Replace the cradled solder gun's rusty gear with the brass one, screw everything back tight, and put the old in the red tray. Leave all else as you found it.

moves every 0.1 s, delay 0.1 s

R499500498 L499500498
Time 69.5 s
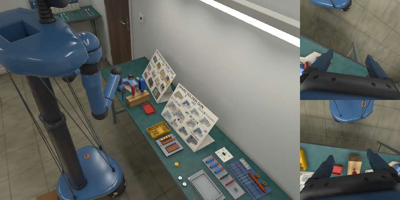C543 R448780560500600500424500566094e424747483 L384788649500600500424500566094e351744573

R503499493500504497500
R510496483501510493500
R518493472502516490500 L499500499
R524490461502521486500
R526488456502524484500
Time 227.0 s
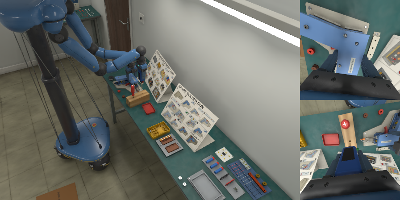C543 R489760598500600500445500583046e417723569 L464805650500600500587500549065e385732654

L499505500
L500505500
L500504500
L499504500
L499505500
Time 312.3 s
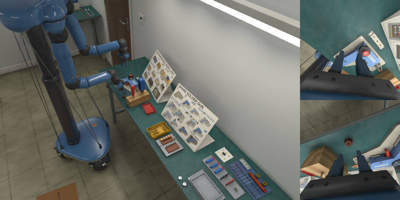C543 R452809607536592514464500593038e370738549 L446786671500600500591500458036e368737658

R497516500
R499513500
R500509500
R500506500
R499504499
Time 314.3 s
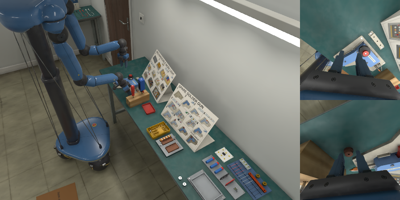C543 R464818611536592514464500593035e382737558 L446786671500600500591500458036e368737658

R500500500
hold
R500500500500500500494
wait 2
R500499500500500500494
R500500500500500500494
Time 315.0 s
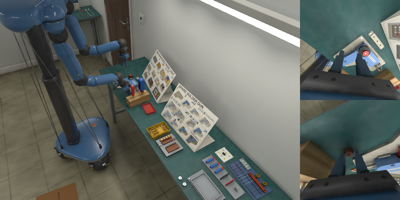C543 R464819611536592514464500593026e382737558 L446786671500600500591500458036e368737658

R500500500500500500494
R499500500500500500494
hold
R500498500
R500489500500500500494
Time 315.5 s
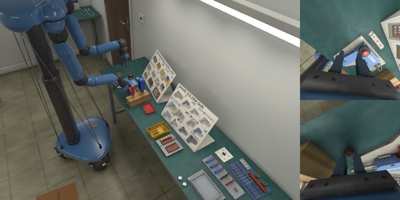C543 R464818611536592514464500593021e382737558 L446786671500600500591500458036e368737658

R500479500
R496470499
R493466498
R493472498
R495480499
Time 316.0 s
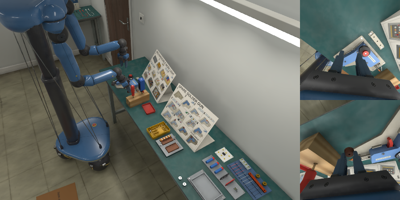C543 R462805610537592514464500593021e378738555 L446786671500600500591500458036e368737658

R498490500
R500497500
hold
hold
R493495491
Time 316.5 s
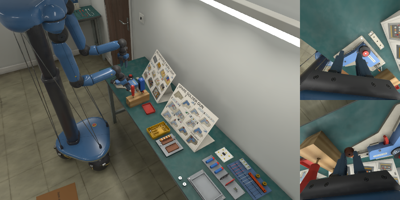C543 R461801610536592514464500593021e376738554 L446786672500600500591500458036e368737658

R484490482
R477486472
R475484465
R485486461
R499491460
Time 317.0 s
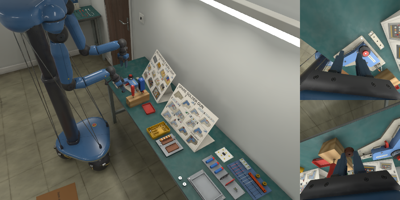C543 R451795597536592514464500593021e365738546 L446786671500600500591500458036e368737658

R513496458
R522499456
R526500455
R526500455
R526500457
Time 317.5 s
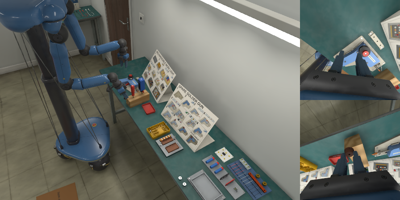C543 R461793573536592515464499593021e360738547 L446786672500600500591500458036e368737658

R527501461
R530503473
R533505486
R535507499
R537508510
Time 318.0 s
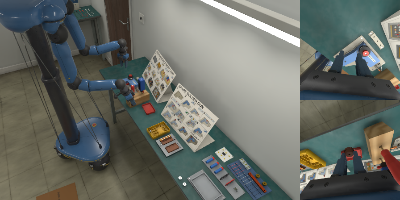C543 R475794558536592514464500593021e374738550 L446786671501600500591500458036e368737658

R538509515
R538509517
R537509518
R536508517
R529506513
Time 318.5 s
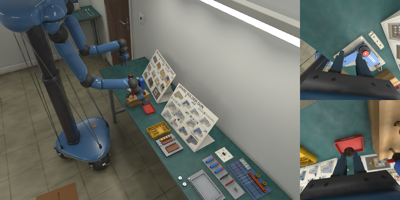C543 R498800567536592514464500593021e396735551 L446786671500600500591500458036e368737658

R519504509
R509502505
hold
hold
hold
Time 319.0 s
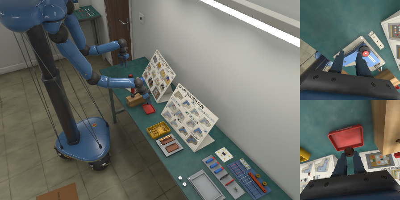C543 R505802570536592514464500593021e406731553 L446786671500600500591500458036e368737658

R499506498
R498514497
R497520497
R497522497
R498521498
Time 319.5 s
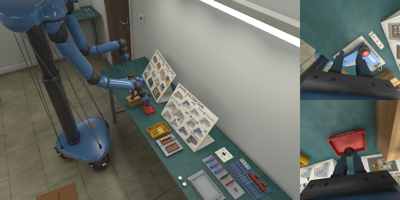C543 R504809569536592514464500593021e407731553 L446786671500600500591500458036e368737658

R498518499
R499510500
hold
hold
hold
R500501500
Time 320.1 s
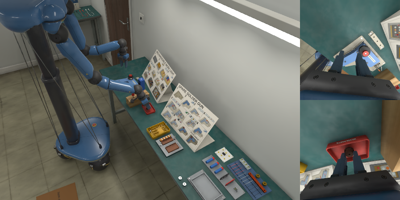C543 R504815569537592514464500593021e409729553 L446786671500600500591500458036e368737658

R500503500
R500504500
R500504500
R500504500
R500503500
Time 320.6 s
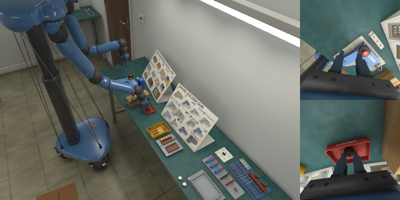C543 R504817569536592514464500593021e411729553 L446786671500600500591500458036e368737658

R499503499
R500500500
hold
hold
hold
